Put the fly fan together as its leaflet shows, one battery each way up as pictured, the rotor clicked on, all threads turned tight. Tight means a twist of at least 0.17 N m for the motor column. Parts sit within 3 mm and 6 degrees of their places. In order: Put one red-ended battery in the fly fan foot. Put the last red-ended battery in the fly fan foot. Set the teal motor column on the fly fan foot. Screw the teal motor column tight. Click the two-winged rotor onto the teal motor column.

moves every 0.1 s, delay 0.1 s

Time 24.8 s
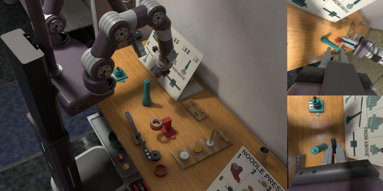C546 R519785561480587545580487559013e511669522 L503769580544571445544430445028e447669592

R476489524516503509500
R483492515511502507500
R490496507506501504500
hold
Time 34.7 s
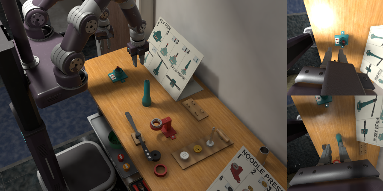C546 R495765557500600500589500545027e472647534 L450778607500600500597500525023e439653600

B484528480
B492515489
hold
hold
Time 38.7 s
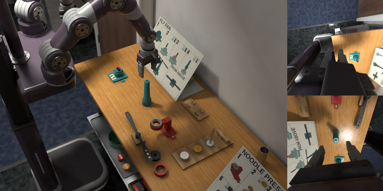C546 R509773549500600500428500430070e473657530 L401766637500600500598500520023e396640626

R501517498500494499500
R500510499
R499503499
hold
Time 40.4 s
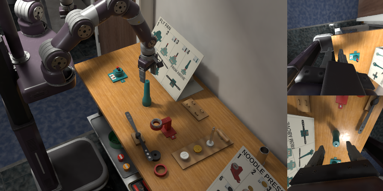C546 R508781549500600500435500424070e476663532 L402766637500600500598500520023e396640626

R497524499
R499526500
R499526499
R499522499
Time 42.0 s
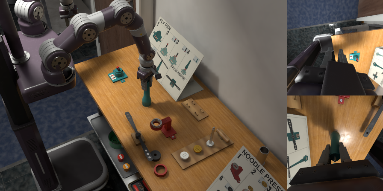C546 R507797549500600500435500424028e482677535 L402766637500600500598500520023e396640626

R498471503500497500500
R495469507500492500500
R489470518500483500500
R483472529500475500500
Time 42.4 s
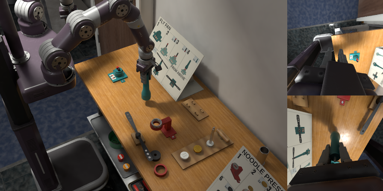C546 R506785551500600501442501418028e478668534 L402766637500600500598500520023e396640626

R477474538500468500500
R473475542500464500500
R470479544500463500500
R468483545500463500500
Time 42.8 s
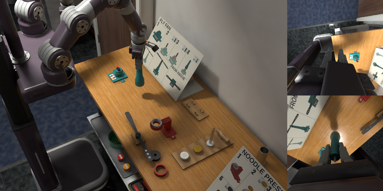C546 R496775568501600500486500401028e468660541 L402766637500600500598500520023e396640626

R466488545500463501500
R464492545501464501500
R463497545501464501500
R464501544501464500500
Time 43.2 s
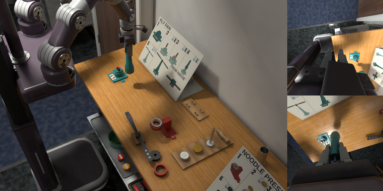C546 R482770587500600500539500408028e457658551 L402766637500600500598500520023e396640626

R467505539501467500500
R472507532501472500500
R482511520501482500500
R491513509501491501500
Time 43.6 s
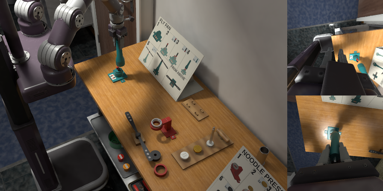C546 R469773603500600499575499434028e448663560 L401766637500600500598500520023e396640626

R497510502
hold
hold
hold
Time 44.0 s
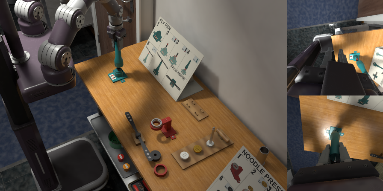C546 R468777604499600500578501438028e448667563 L402766637500600500598500520023e396640626

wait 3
R500499498
hold
R500498498
hold
hold
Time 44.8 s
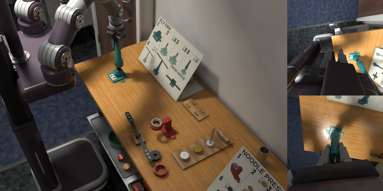C546 R468777604499600500578501437028e448667563 L402766637500600500598500520023e396640626

R497504497
R496510496500501499500
R496513496
R497513498
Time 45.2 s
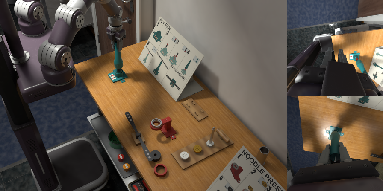C546 R468779604500600500578500437028e448668563 L402766637500600500598500520023e396640626

R499511499
R499510498
R500507499
R500505499
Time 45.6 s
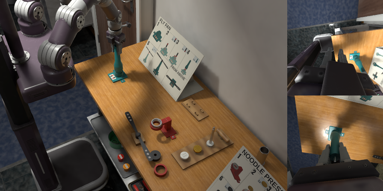C546 R467784603500600500577500437028e448671565 L402766637500600500598500520023e396640626

R500503499 L499499498
hold
hold
hold
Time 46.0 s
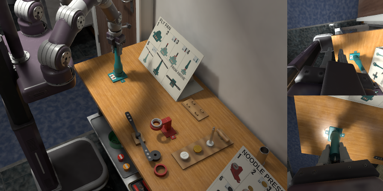C546 R467786604500600500577500437028e448673565 L401766637500600500598500520023e396640626

R499500497500523501500
R499501497500547501500
R499501497501556501500
R499501497501556501500
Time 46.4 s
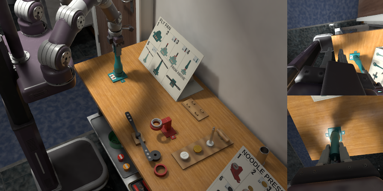C546 R467786604500600500543500410028e448673565 L401766637500600500598500520023e396640626

R499501497501556501500
R499501497501556501500
R499501497501557501500
R499501497501557501500
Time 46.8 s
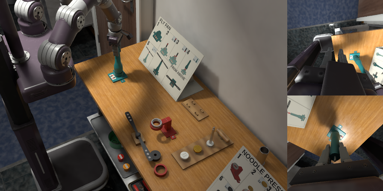C546 R467786604500600500463500407028e448673565 L401766637500600500598500520023e396640626

R499501497501557501500
R499501497500556500500
R499501497500556500500
R499501497500557501500
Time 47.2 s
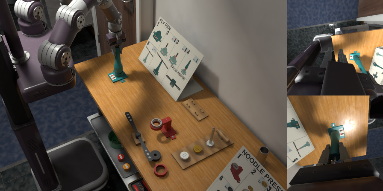C546 R467786604500600500406500465028e448673565 L401766637500600500598500520023e396640626

R499501497500557501500
R499501497500556501500
R499501497500556501500
R499501497500557501500
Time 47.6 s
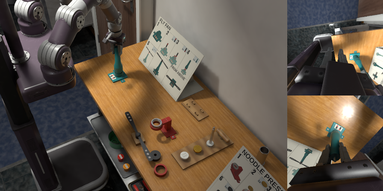C546 R467786604501600500411501546028e448673565 L401766637500600500598500520023e396640626

R499501497501557501500
R499501497501556501500
R499501497501556502500
R499501497501557502500
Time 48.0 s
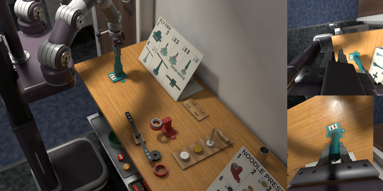C546 R467786604501600499474501597028e448673565 L401766637500600500598500520023e396640626

R499501497501557501500
R499501497501556500500
R499501497501556500500
R499501497501557500500e502498502 Le500500500
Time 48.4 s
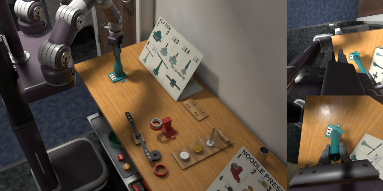C546 R467786604500600499554501584028e448674565 L401766637500600500598500520023e396640626

R499501497501557500500
R499501497501557500500
R499501497501556500500
R499501497500553500500
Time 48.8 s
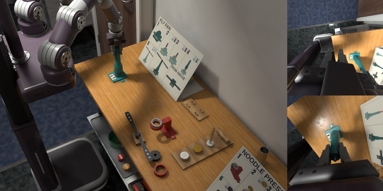C546 R467786604500600500599500516028e449673565 L401766637500600500598500520023e396640626

R499500497500534500500
hold
hold
hold
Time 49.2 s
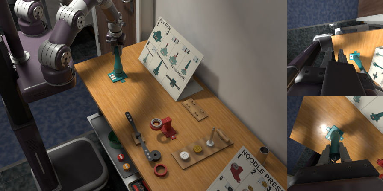C546 R467787604500600501597500476028e448673565 L402766637500600500598500520023e396640626

R499501497499500500512
hold
hold
hold
R500499499500488500500
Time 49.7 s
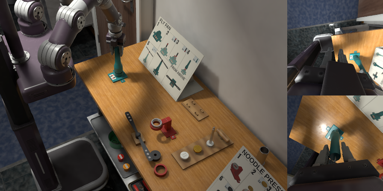C546 R467787603500600500597500476040e448674566 L401766637500600500598500520023e396640626

R500499499500466500500
R500499499500450500500
R500498499501444500500
R499499499501444500500
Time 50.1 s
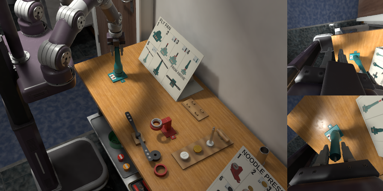C546 R467787603500600500598500519040e448674566 L401766637500600500598500520023e396640626

R499499498500444499500
R500499498500444499500
R500499499500444500500
R500499499500444500500
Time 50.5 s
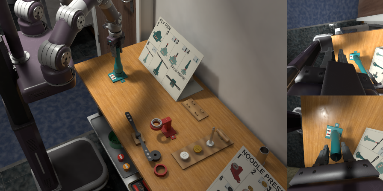C546 R467787603500600500552500586040e448673565 L401766637500600500598500520023e396640626

R499499498500444500500
R499499498500444499500
R500500499500444499500
R500500499500444500500
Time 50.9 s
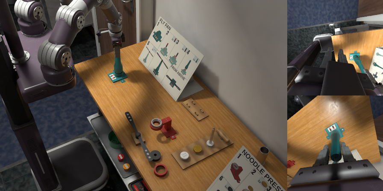C546 R467787603500600500471500596040e448673565 L401766637500600500598500520023e396640626

R500499499500444500500
R499499498500444499500
R499499498500444499500
R499499498500444499500
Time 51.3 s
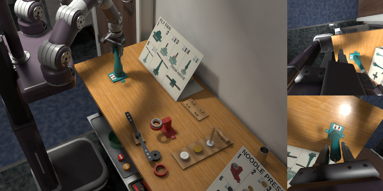C546 R467787604500600501410500543040e448674565 L402766637500600500598500520023e396640626

R500499499500444499500
R500499499500444499500
R500499499500444500500
R500499499500444500500
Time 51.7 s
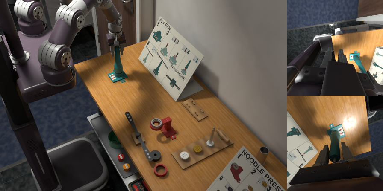C546 R467787603500600500408500462040e448674565 L401766637500600500598500520023e396640626

R500499498500444499500
R500499499500444499500e501498503 Le500501500
R499499499500444499500
R499499498500444499500
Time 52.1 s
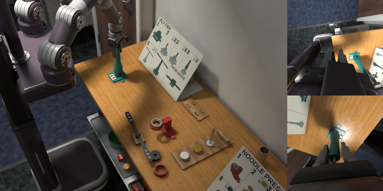C546 R467787604500600500467500406040e448674565 L401766637500600500598500520023e396640626

R499499498500444500500
R500499499500444500500
R500499499500444500500
R500499498500457500500
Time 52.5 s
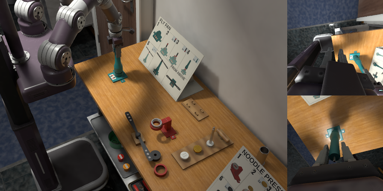C546 R467787603500600500547500412040e448674566 L401766637500600500598500520023e396640626

R500499499501479500500
hold
hold
R499499498500500500460
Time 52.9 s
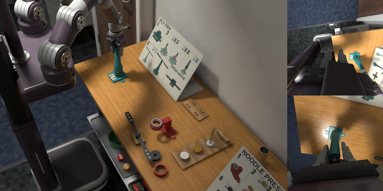C546 R467787604499600500578501437040e449674565 L401766637500600500598500520023e396640626

hold
hold
hold
R500499498500513500500
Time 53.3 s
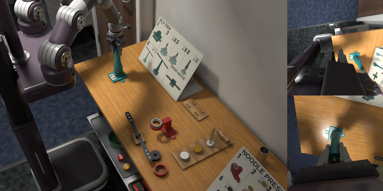C546 R467787604499600500578501437029e449673565 L401766637500600500598500520023e396640626

R500499498500535500500
R500500498500551500500
R500500498500556500500
R500500498500556500500
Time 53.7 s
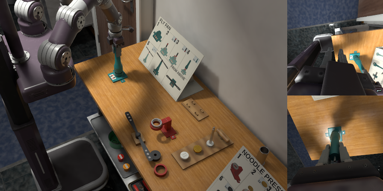C546 R467787604500600500544500410029e448673565 L401766637500600500598500520023e396640626

R500500498500557501500
R500500497500557501500
R500500497500557501500
R500500497500557500500
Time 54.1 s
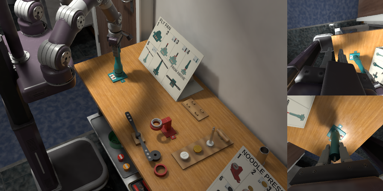C546 R467787604500600500463500407029e448674565 L401766637500600500598500520023e396640626

R500500497500557500500
R500500496500556501500
R500500496500556501500
R500500496500557501500
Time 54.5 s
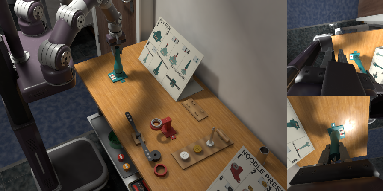C546 R467787604500600500406500465029e448674565 L401766637500600500598500520023e396640626

R499500496500557501500
R499500496500557501500
R499500496500557502500
R499500496500557502500
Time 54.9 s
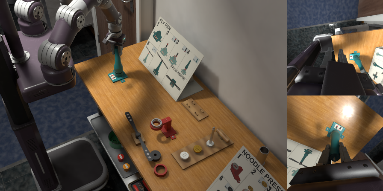C546 R467787604501600500411501546029e448674565 L402766637500600500598500520023e396640626

R498500496500556502500
R498500496501556501500
R498500497501557501500
R498500497501557501500
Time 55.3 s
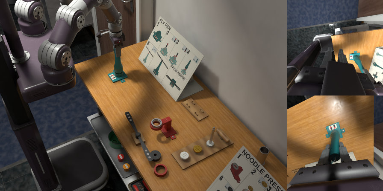C546 R467787604501600500475501597029e448674565 L402766637500600500598500520023e396640626

R498500497501557501500
R498500497501557501500
R498500498501557501500e502498502 Le499501501
R498500498501557500500
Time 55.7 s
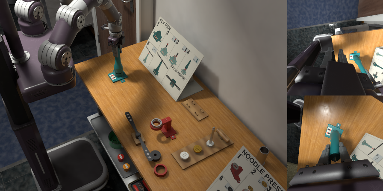C546 R467787604500600499555501583029e448674565 L402766637500600500598500520023e396640626

R498500498501556500500
R499500498501556500500
R499500498501557500500
R499499498501544500500
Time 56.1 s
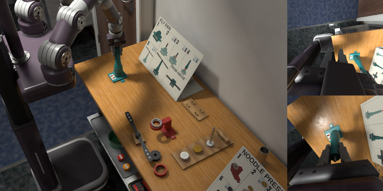C546 R467788604500600500599500515029e449674566 L401766637500600500598500520023e396640626

R499499498500522500500
R499499498500506500500
hold
hold
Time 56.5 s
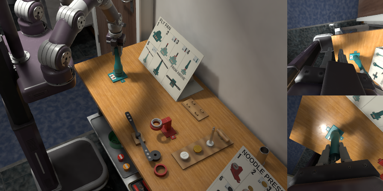C546 R467788604500600500597500475029e448674566 L402766637500600500598500520023e396640626

R500499498500500500511
hold
hold
hold
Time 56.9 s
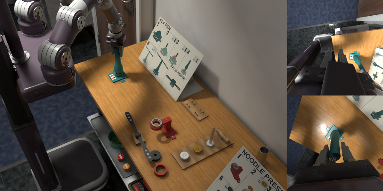C546 R467788603500600500597500474040e449674566 L401766637500600500598500520023e396640626

R499499500500487500500
R499499500500465500500
R500499499500449500500
R500499498500444500500
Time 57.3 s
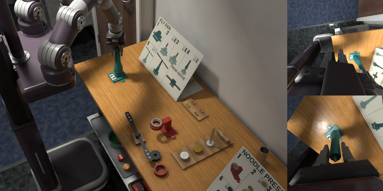C546 R467788604500600500600500508040e448674566 L401766637500600500598500520023e396640626

R500499498501444499500
R499499499501444499500
R499499499500444500500
R500499499500444500500
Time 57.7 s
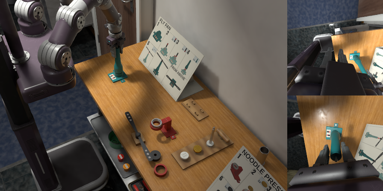C546 R467788603500600500561500579040e448674566 L401766637500600500598500520023e396640626

R500499499500444500500
R500499498500444499500
R499500498500444499500
R499500498500444500500
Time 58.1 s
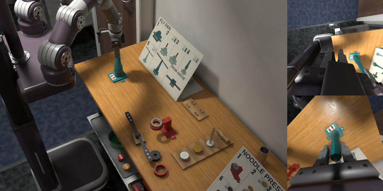C546 R467788603500600500482500598040e448674565 L402766637500600500598500520023e396640626

R500499499500443500500
R500499499500443499500
R500499498500444499500
R499499498500444499500
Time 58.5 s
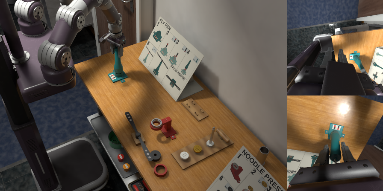C546 R467788604500600501415500552040e448674565 L401766637500600500598500520023e396640626

R499499499500444499500
R500499499500444499500
R500499499500444500500
R500499499500444500500
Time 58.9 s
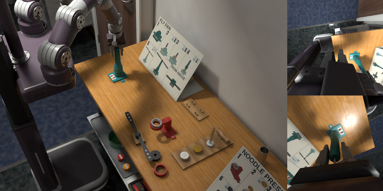C546 R467788603500600500404500472040e448674565 L401766637500600500598500520023e396640626

R500499498500444499500
R500499498500444499500e501498503 Le499500500
R499499499500444499500
R499499499500444499500
